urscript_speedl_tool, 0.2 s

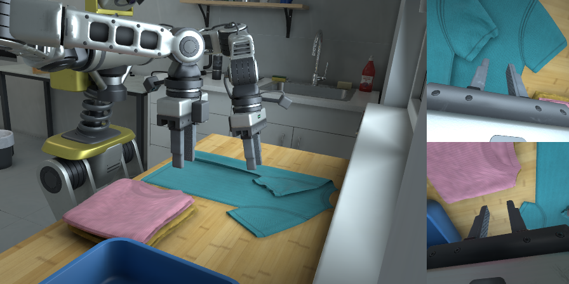R -41 250 653, 4 100 -2, 41 0 91, 33. L 114 304 792, 20 97 -14, -42 -4 -91, 32. Base. Camera 386, 2 31 95, 100 -6 0

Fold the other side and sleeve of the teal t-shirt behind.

speedl(in_tool([-0.097, -0.013, 0.019, 0.02, -0.03, 0.00]), a=5) # right
rq_move(180) # right
speedl(in_tool([-0.154, -0.027, -0.087, 0.04, -0.17, 0.02]), a=5) # left
rq_move(181) # left
set_base([0.000, 0.000, 0.00])
